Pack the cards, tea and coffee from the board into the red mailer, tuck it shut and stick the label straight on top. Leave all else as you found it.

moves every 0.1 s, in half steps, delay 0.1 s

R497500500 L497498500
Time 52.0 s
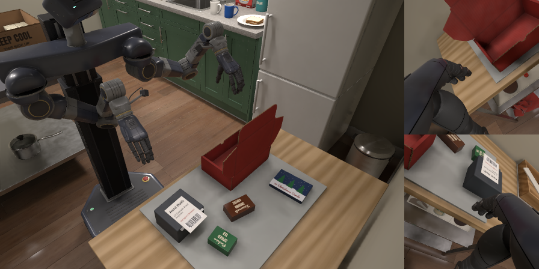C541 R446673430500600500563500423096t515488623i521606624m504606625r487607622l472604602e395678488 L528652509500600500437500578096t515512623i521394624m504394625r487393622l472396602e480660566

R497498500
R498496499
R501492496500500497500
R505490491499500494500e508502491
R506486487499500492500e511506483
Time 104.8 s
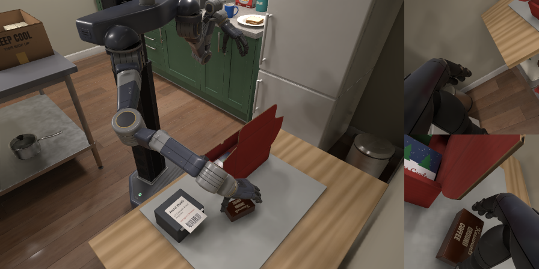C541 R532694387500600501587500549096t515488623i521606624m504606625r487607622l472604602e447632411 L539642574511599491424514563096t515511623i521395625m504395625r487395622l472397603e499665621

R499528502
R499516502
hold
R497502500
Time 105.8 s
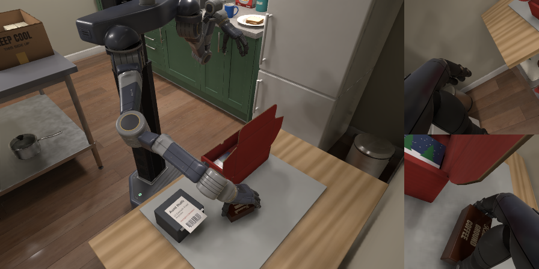C541 R533698387500600500587500548096t515492624i521608623m504602625r488602622l472601604e449634413 L539642574511599491424514563096t515511623i521395625m504395625r487395622l472397603e499665621

Rt500504501i500497501m500499500r500497500l500498501
Rt500514503i500494502r499500500
Rt501521503i500491503m500498500r500499500
Rt500522503i500491503m500496501r500498501
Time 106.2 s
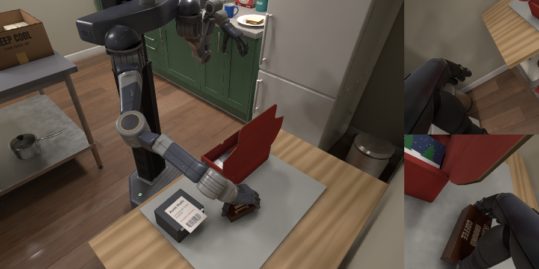C541 R533698387500600500587500548096t515494625i521607624m504602625r487602621l472599605e449634412 L539642574511599491424514563096t515511623i521395625m504395625r487395622l472397603e499665621

Rt500519502i500490503m500495500r501496501
R500498503t500517502i500488504m500494501
R500490503r500497501
R499470502e498480490
R497450500
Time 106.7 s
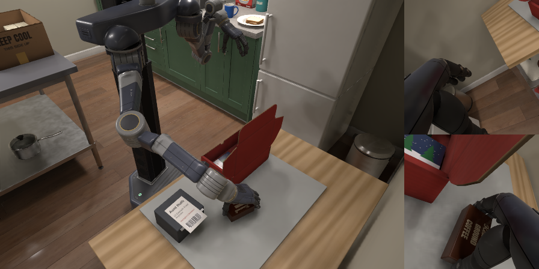C541 R533697387500600501587500549093t515495625i521607624m504601626r488602622l472599605e448632412 L540642574511599491424514563096t515511623i521395625m504395625r487395622l472397603e499665621

R497444500
R499446502
R499458502
R499474502
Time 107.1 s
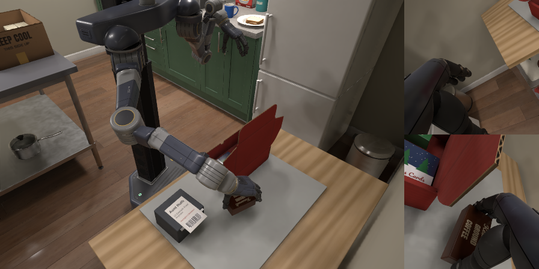C541 R533686387500600500587500549093t515495625i521607624m504601626r487602622l472599605e446627410 L539642574511599491424514563096t515511623i521395625m504395625r487395622l472397603e499665621

hold
R499496502
R499498502
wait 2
Rt499517502i499490503r501498500
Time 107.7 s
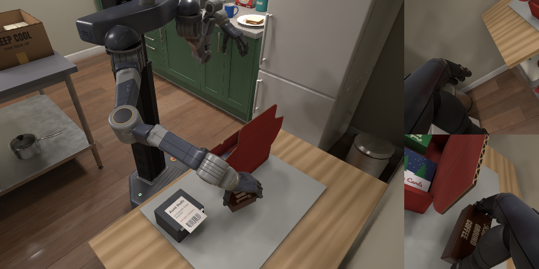C541 R533684387500600500587500548093t515495625i521606624m504601626r488602622l472599605e446627410 L539642574511599491424514563096t515511623i521395625m504395625r487395622l472397603e499665621

hold
R499498504
hold
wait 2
R486492499 Lt500490501i500505501m500505500r500504499l500502501
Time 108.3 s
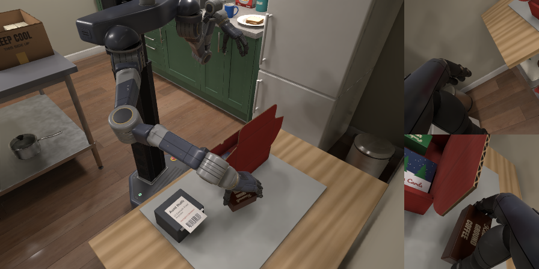C541 R533684387500600500587500548093t515495625i521606624m504601626r488602622l472599605e446627410 L539642574511599491424514563096t515511623i521395625m504395625r487395622l472397603e499665621

R470486496501500498500 Li500505501
R445476489505502497500e448494494 Lt500492501m500505500r500504500
R423468487508504496500e430494494 Lt500494500m500505500r500506500
R410462487509504495500e422498498 Lt500494500m500505500
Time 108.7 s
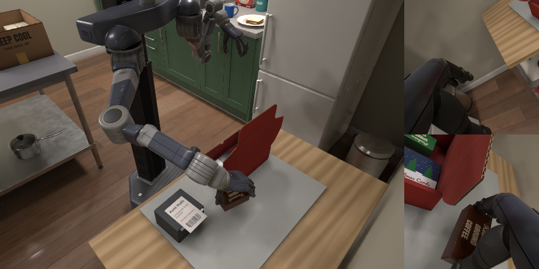C541 R522679385502600504588497547093t515495625i521606624m504601626r488602622l472599605e434626408 L539642574511599491424514564083t515501624i521405627m504401625r487401622l472399604e499665621

R408462492509502495500e422500504 Lt500494500m500505500r500505500l500497498
R414468510508500493500e420504510 Lt500494500m500505500r500505500
R424474533509496492500e419510517 Lt500494500m500505500r500505500
R439480556508490493500r500497501e428514522 Lt500495500i500492498m500505500r500505500l500499500
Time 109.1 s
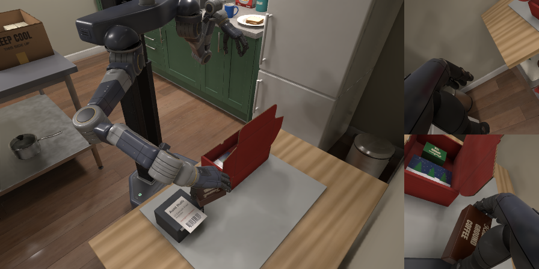C541 R503672387508599510588489547093t515495625i521606624m504601626r488602622l472599605e415627411 L539642574511599491424514563072t515493624i521405627m504408625r487408621l472396602e499665621

R459488572507486495500e448516520 Lt500495500m500505500r500505500
R493496579503486497500e471512513 Lt500496500m500505500r500505500
R525502580499488502500e502506501 Lt500496500m500505500r500505500
R551506577493488505500e525500492 Lt500497500m500505500r500505500
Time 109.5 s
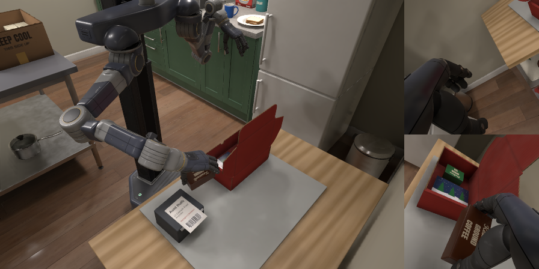C541 R500671404508599513582486555094t515495625i521606624m504601626r488602622l472599605e408630413 L539642574511599491424514563067t515488624i521397625m504414625r487414621l472396602e499665621

R565510576491488505500e545498485 Lt500497500m500505500r500505500
R568510578491486505500e555494483 Lm500505500r500505500
R568510578492486504500e565492483 Lt500498500m500505500r500505500
R568510578492488504500e568488486 Lt500498500m500505500r500505500
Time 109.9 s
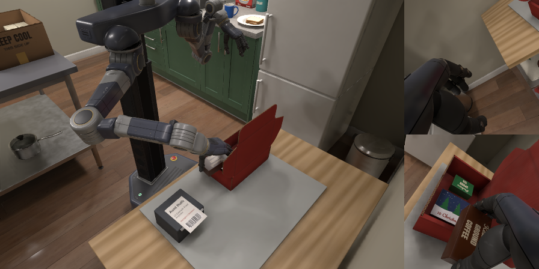C541 R515674420503600506577494564094t515495625i521606624m504601626r488602622l472599605e420628410 L539642574511599491424514564061t515485624i521397625m504420625r487420621l472396602e499665621

R566512574492488504500e573490490 Lt500498500m500505500r500505500
R553524561493490502500e565500496 Lt500503500m500505500r500505500
R540538546494494501500e550510502 Lm500505500r500505500
R521552528497496500500e529522506 Lm500505500r500505500
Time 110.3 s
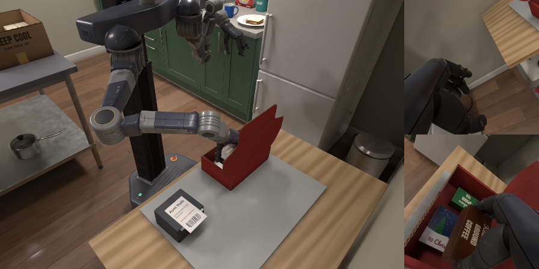C541 R528680434500600501572499570094t515495625i521606624m504601626r488602622l472599605e434628409 L540642574511599491424514563059t515486624i521397625m504426625r488426622l472396602e499665621

R505562509e512534510 Lm500505500r500505500
R499554502e502530510 Lt500501500m500505500r500505500
R497540500e502520507 Lt500501500m500505500r500505500
R497524500 Lm500505500r500505500
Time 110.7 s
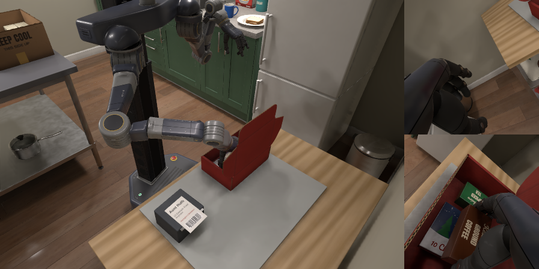C541 R529692435500600501571500570094t515495625i521606624m504601626r488602622l472599605e436634411 L539642574511599491424514563058t515487624i521397625m504433625r488433622l472396602e499665621

R499510502 Lm500505500r500505500
R499504502 Lm500505500r500505500
R497500500 Lm500505500r500505500
Lm500505500r500505500
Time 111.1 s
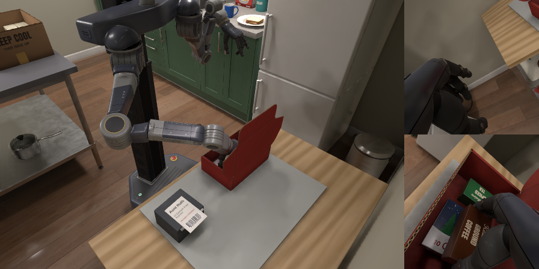C541 R529693435500600501571500570094t515495625i521606624m504601626r488602622l472599605e436635411 L539642574511599491424514563055t515488624i521397625m504439625r488439622l472396602e499665621

Lm500505500r500505500
Lm500505500r500505500
Lm500505500r500505500
L499500502m500505500r500505500
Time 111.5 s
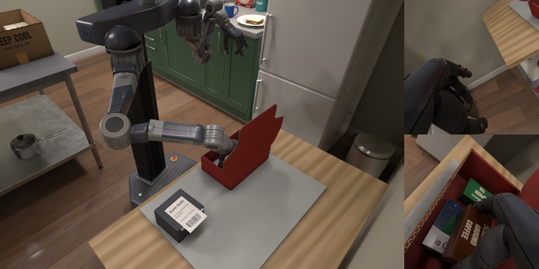C541 R529693435500600501571499570094t515495625i521606624m504601626r488602622l472599605e436635411 L539642574511599491424514563052t515488624i521397625m504445626r488445622l472396602e499665621

L500500503t500496500i500501500m500501499r499491501
Lt501482498i500509502m500503498r500480500l500501500
Lt500495500i500505500m500502500r500504500l501503502
Lt500496501i500504500r501507499
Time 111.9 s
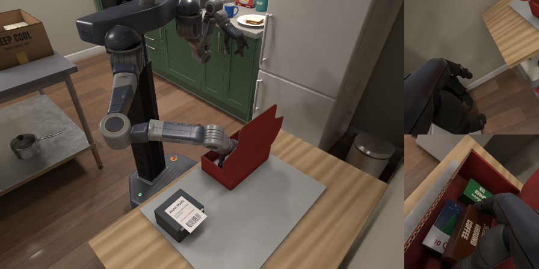C541 R529693435500600501571500570094t515495625i521606624m504601626r488602622l472599605e436635411 L540642574511599491424514563036t515477624i521404626m504449624r487435623l472397603e499665621

Lt500499501i500501499r501508499l500502501
Li500503499r500506499
Lt500496500i500504500r500505500l500501501
Lt500496500i500505500l500499500
